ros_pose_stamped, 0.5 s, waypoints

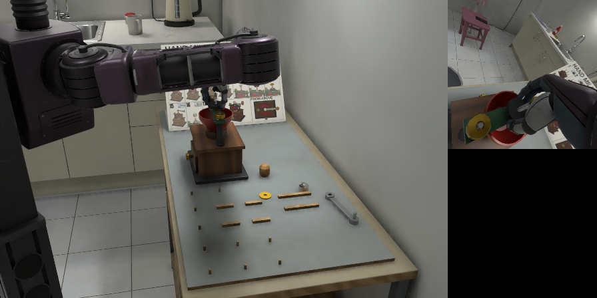R 473 -84 212, -1 0 -100, -7 100 0, 38, tips 14 12 105, 20 63 105, 5 63 106, -8 34 55, -18 33 50. Base. Camera -318 -889 656, 63 62 -46, 70 -72 0
pose: {position: {x: 0.4729, y: -0.0843, z: 0.2120}, orientation: {x: 0.034, y: -0.999, z: 0.000, w: 0.004}}
gripper: {position: 0.0377}
thumb: {thumb_x: 0.0139, thumb_y: 0.0124, thumb_z: 0.1048}
index: {index_x: 0.0197, index_y: 0.0629, index_z: 0.1054}
middle: {middle_x: 0.0053, middle_y: 0.0626, middle_z: 0.1059}
ring: {ring_x: -0.0079, ring_y: 0.0338, ring_z: 0.0551}
little: {little_x: -0.0182, little_y: 0.0327, little_z: 0.0498}
base: {forward: 0.0000, left: 0.0000, turn_left: 0.000}

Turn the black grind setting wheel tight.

pose: {position: {x: 0.4738, y: -0.0845, z: 0.2117}, orientation: {x: -0.266, y: -0.964, z: 0.004, w: 0.001}}
gripper: {position: 0.0204}
thumb: {thumb_x: 0.0142, thumb_y: 0.0280, thumb_z: 0.1022}
index: {index_x: 0.0191, index_y: 0.0553, index_z: 0.1041}
middle: {middle_x: 0.0053, middle_y: 0.0547, middle_z: 0.1034}
ring: {ring_x: -0.0089, ring_y: 0.0338, ring_z: 0.0531}
little: {little_x: -0.0172, little_y: 0.0327, little_z: 0.0478}
base: {forward: 0.0001, left: 0.0000, turn_left: 0.000}
